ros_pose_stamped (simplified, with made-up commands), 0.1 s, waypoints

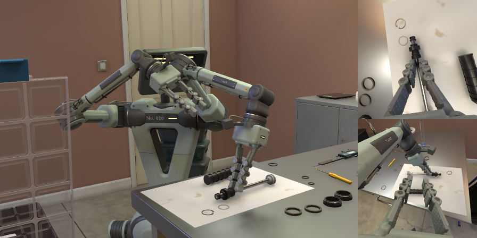R 506 236 220, 30 76 -57, 77 -55 -32, 27. L 622 369 35, 32 -24 -92, -61 -80 0, 9. Camera 1610 503 402, -94 -27 -19, -27 96 -3
right_pose: {position: {x: 0.5061, y: 0.2357, z: 0.2203}, orientation: {x: -0.817, y: -0.342, z: -0.323, w: 0.332}}
right_gripper: {position: 0.0266}
left_pose: {position: {x: 0.6220, y: 0.3694, z: 0.0346}, orientation: {x: 0.928, y: -0.314, z: 0.192, w: 0.062}}
left_gripper: {position: 0.0092}

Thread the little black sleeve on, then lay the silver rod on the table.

right_pose: {position: {x: 0.5060, y: 0.2357, z: 0.2204}, orientation: {x: -0.818, y: -0.342, z: -0.323, w: 0.332}}
left_pose: {position: {x: 0.6218, y: 0.3697, z: 0.0348}, orientation: {x: 0.928, y: -0.314, z: 0.192, w: 0.062}}
left_gripper: {position: 0.0247}
